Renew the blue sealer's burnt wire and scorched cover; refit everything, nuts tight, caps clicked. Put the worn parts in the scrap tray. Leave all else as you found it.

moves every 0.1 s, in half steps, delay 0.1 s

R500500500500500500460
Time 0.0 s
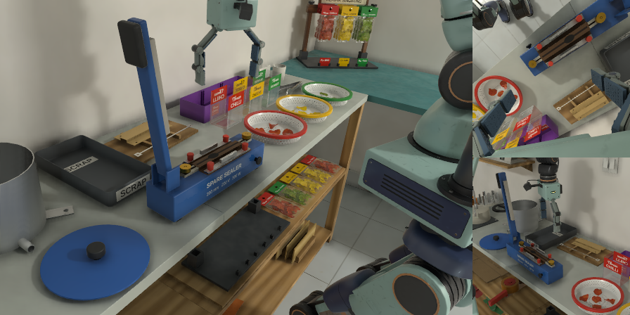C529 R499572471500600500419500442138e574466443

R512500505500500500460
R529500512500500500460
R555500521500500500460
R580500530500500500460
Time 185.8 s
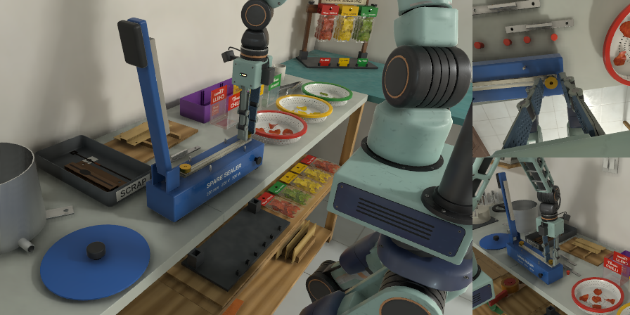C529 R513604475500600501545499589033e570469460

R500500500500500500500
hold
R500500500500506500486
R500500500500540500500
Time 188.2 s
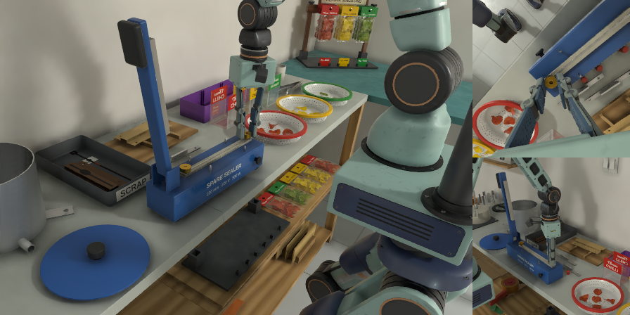C529 R513605475500600500407500463023e553465439

R499500498500608500500
R499500498500610500500
R497500499500608500500
R497500499500608500500
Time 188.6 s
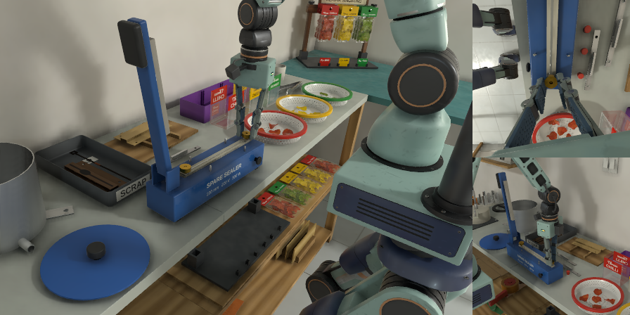C529 R513605475500600500410500544023e549466435

R497500499500608500500
R497500499501610502500
R497500499501610502500
R496500500500608500500
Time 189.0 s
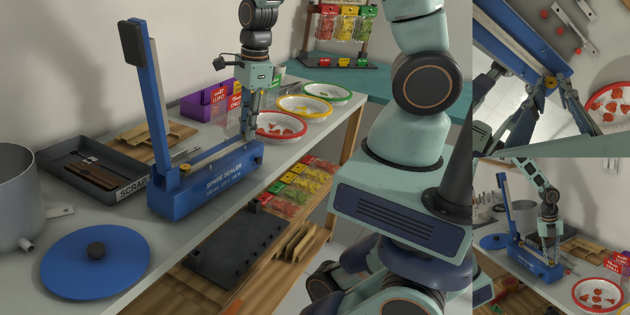C529 R513605475500600500471500596023e545466431

R496500500500608500500
R496500500500608500500
R496500500501606502500
R496500500501580502500
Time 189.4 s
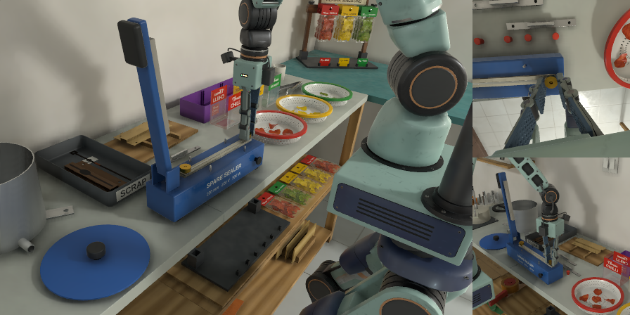C529 R513605475501600500550500586023e541468426

R497500502500544500511
R497500502500484500500
R500500500500432500500
R502500499500404500500
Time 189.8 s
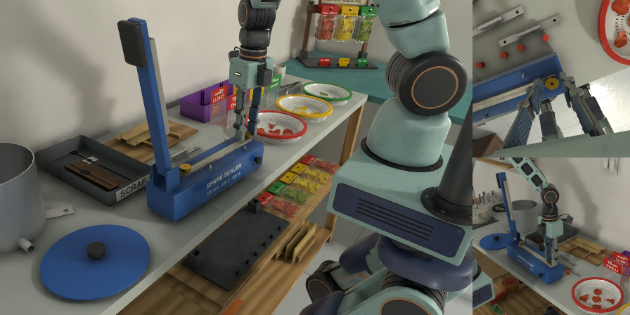C529 R512605475500600500561500579034e539469424

R500500500500396500500
R500500500500394500500
R500500500500392500500
R500500500500392500500
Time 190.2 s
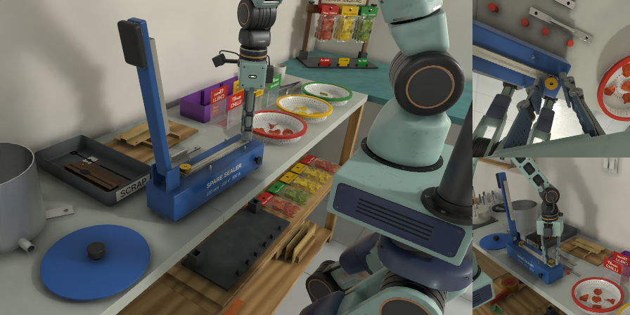C529 R512605475501600500487500599034e543467428

R500498500500392500500
R500500500500392500500
R500500500500394500500
R500500500498392501500
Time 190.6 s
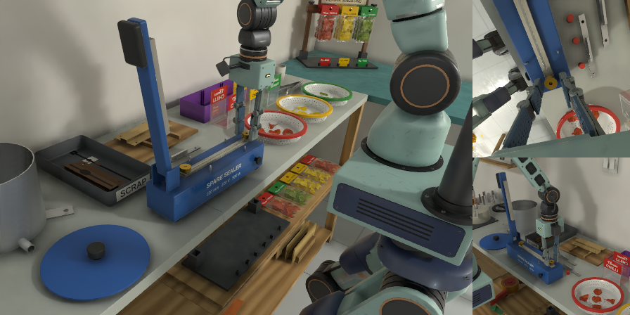C529 R512605475501600501418500558034e547466433

R500500500498392501500
R501500502500392500500
R500500500500392500500
R502500499500392500500
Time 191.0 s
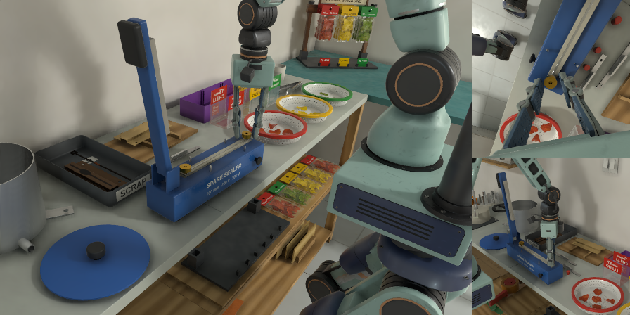C529 R512605475500600500402500479034e551465437

R500500500500392500500
R500500500500392500500
R500500500500392500500
R500500500500392500500
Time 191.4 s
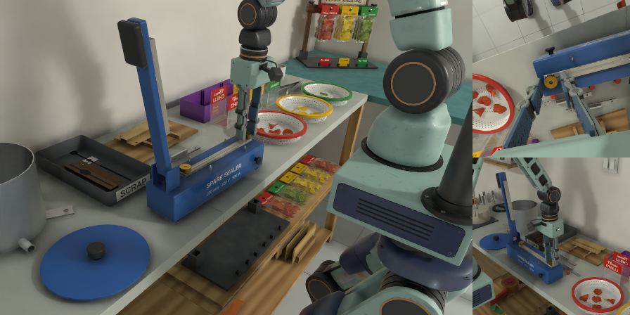C529 R512605475500600500448500414034e554465441

R500500500500392500500
R500500500500394500500e519502524
R500500500500392500500
R500500500500392500500
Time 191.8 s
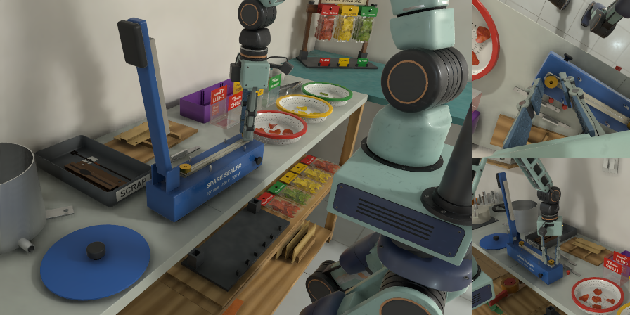C529 R512605475500600500527500404034e558466445

R500500500500392500500
R500500500500392500500
R500500500500392500500
R500500500500392500500
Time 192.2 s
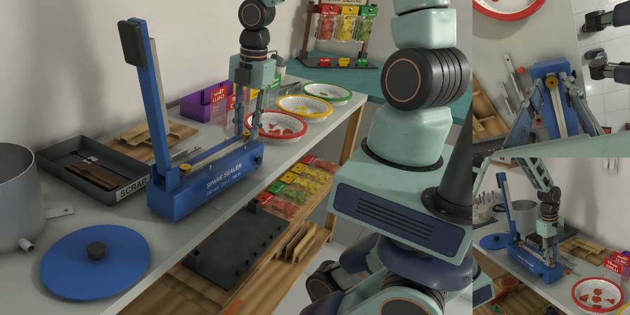C529 R512605475500600500589500455034e562466450

R502500499500394500500
R500500500500392500500
R500502500500392500500
R500502500500394500500
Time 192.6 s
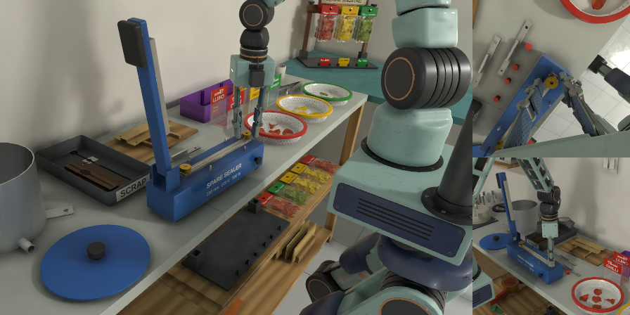C529 R512605475500600500594500535034e566468455

R502500499500398500500
R500500500500414500500
R500500500500438500500e521512527
R500500500500468500500
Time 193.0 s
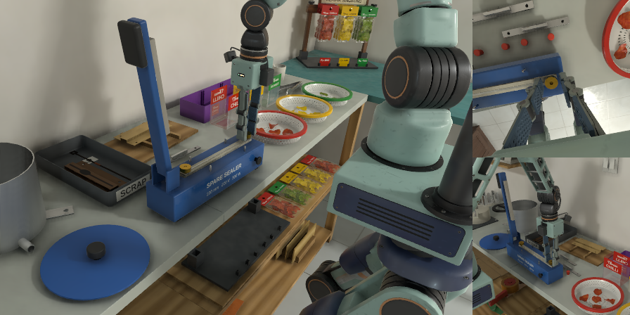C529 R512605475500600501549499587034e570470460

hold
hold
R500500500500540500485
R500500500500580500500
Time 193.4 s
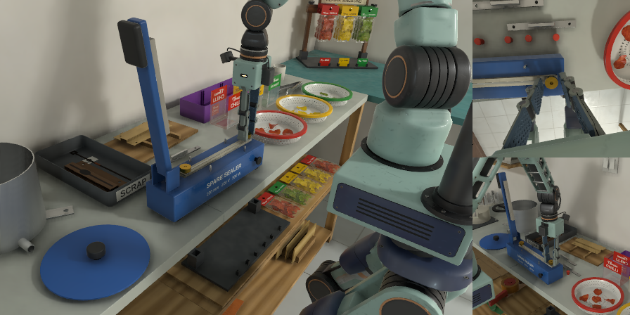C529 R513605475500600500544499590034e572471462

R497500499500600500500
R500500500500606500500
R500500500500608500500
R500500500500608500500
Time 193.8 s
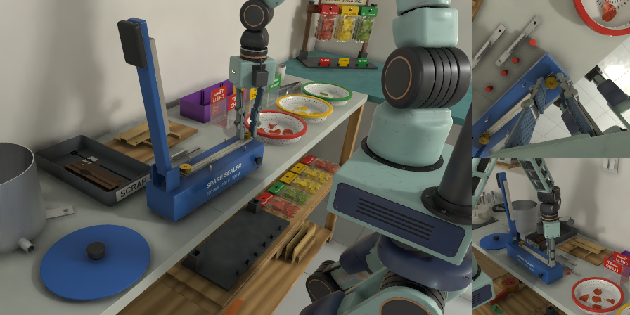C529 R513605475500600500594500534023e567468457

R500500500501608502500
R500500500501610502500
R497500499500610500500
R497500499500608500500
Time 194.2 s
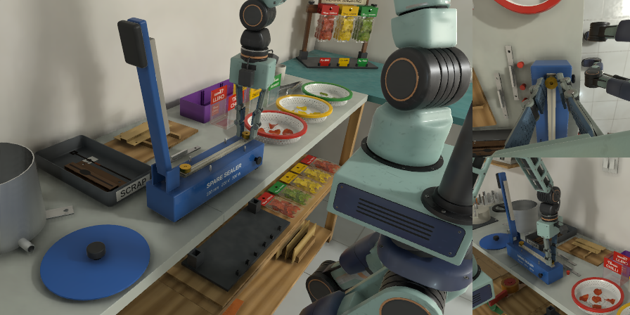C529 R513605475500600500589500454023e563467451

R497500499500608500500
R498500501500608500500
R498500501500610500500
R497500499500610500500
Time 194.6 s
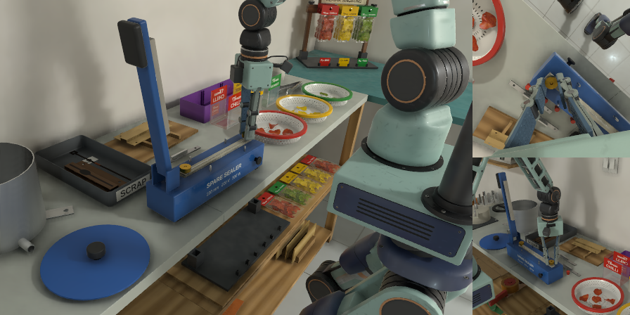C529 R513605475500600500536500407023e559466447

R497500499500608500500
R498500501500608500500
R498500501500610500500
R498500501500610500500
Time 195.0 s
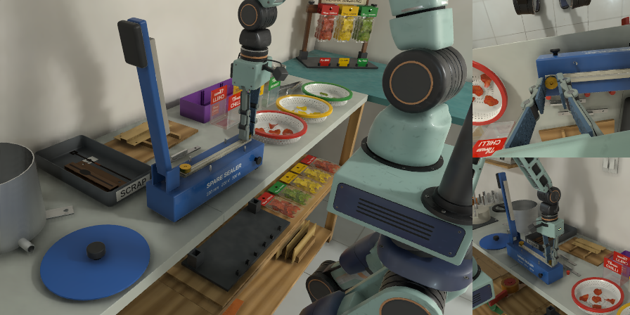C529 R513605475500600500447500415023e556465443

R498500501500610500500
R498500501500608500500
R498500501500608500500
R498500501500608500500
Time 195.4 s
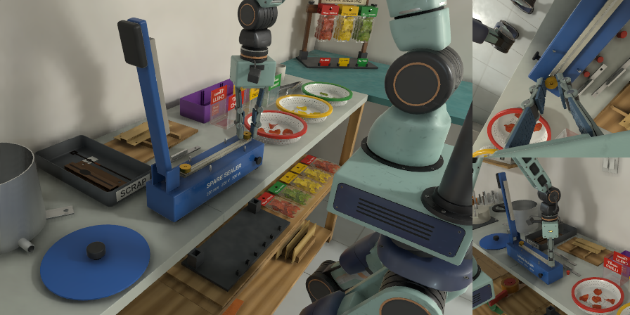C529 R513605475500600500402500483023e552465439

R498500501500610500500
R498500501500610500500
R498500501500610500500
R498500501502608499500
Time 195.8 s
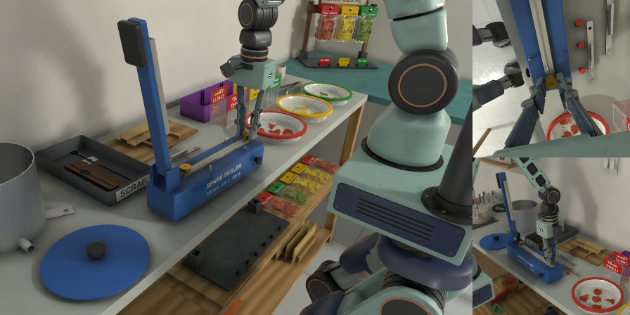C529 R513605475500600500421500561023e549466435

R498500501500610500500
R498500501500608500500
R498500501500608500500
R498500501500610500500
